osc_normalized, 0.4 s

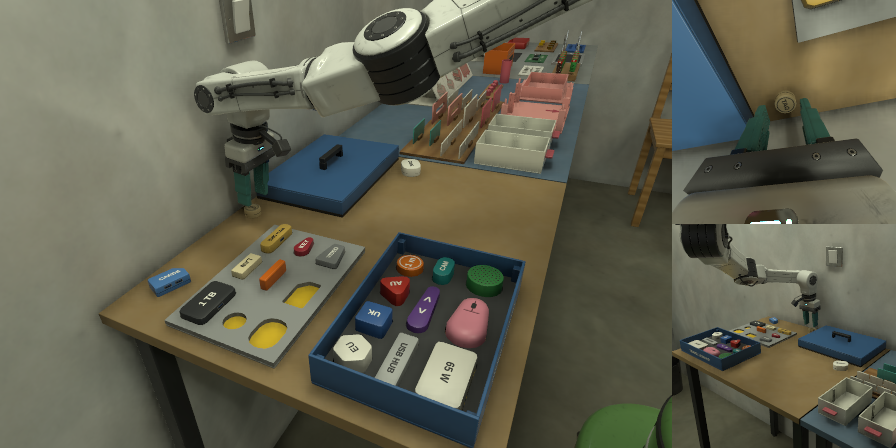R 952 107 51, 11 0 -99, 4 100 1, 44. Base. Camera 391 769 488, 42 -74 -52, -89 -46 -5

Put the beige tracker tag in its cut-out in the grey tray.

[-0.001, 0.010, -0.091, 0.000, 0.000, 0.000, 0.06, 0.000, 0.000, 0.000]
